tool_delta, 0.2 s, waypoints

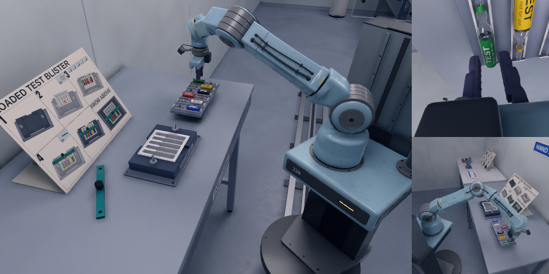R -23 591 1212, 0 100 0, -30 0 -95, 23. Base. Camera 680, 0 61 79, 100 0 0

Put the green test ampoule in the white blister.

R501501515500500500500
